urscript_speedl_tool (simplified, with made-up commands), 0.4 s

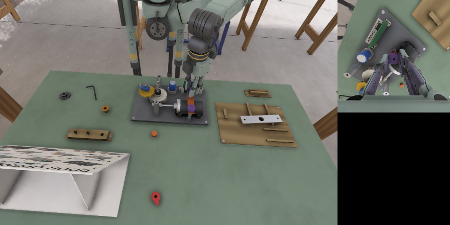R 106 468 471, 0 100 0, 57 0 -82, 26. Base. Camera 1411, 3 80 60, 100 -4 0

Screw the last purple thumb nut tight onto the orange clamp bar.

speedl(in_tool([0.000, 0.000, 0.000, 0.00, 0.00, 0.01]), a=5)
rq_move(216)
set_base([0.000, 0.000, 0.000])
